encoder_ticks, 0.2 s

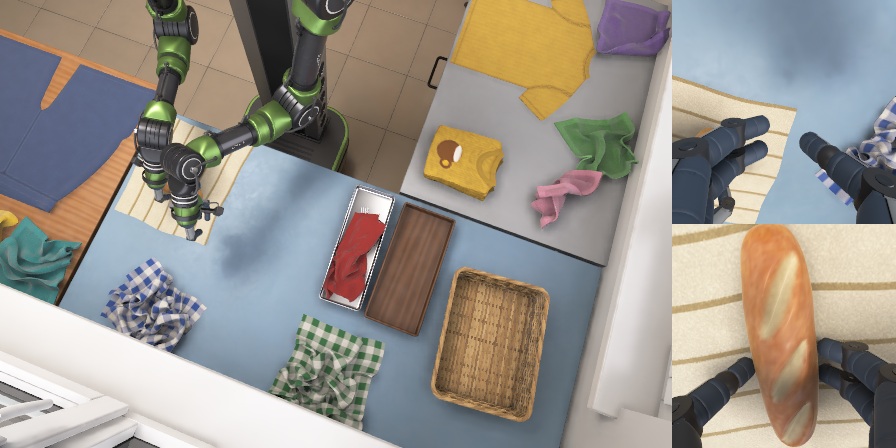R joints -18 -10 111 -14 -64 -157, 452 -123 32, 0 0 -100, -100 4 0, 49, tips 0 -32 145, 12 35 147, -12 34 146. L joints -28 9 108 -27 -81 -144, 539 40 142, 9 0 -100, 98 21 8, 25, tips 0 22 145, 12 -20 147, -12 -20 147. Torso joints 627. Base. Camera 667 463 1268, -22 -7 -97, -35 94 1
1838,1937,3317,1883,1315,258,49,0,-32,145,12,35,147,-12,34,146,1731,2151,3280,1746,1131,405,25,0,22,145,12,-20,147,-12,-20,147,627,0,0,2048

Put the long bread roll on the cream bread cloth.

1835,1932,3314,1881,1322,263,35,0,-25,144,12,29,146,-12,28,146,1731,2151,3281,1746,1131,405,25,0,22,145,12,-21,146,-12,-20,146,627,0,0,2048
